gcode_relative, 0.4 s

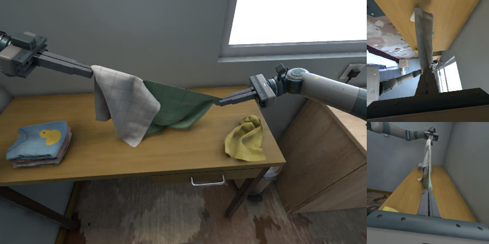R 614 -190 967, 0 95 -30, 100 0 0, 2. L 586 223 1135, -1 -91 -41, 100 -1 -1, 2. Base. Head -5 49. Camera 133 -6 1419, 65 -5 -75, -8 -100 0

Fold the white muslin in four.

T1 G91 G1 X0.4 Y-6.8 Z0.1 A0.0 B0.0 C0.0 S0.0
T2 G91 G1 X0.1 Y5.0 Z0.3 A0.0 B0.0 C0.0 S0.0
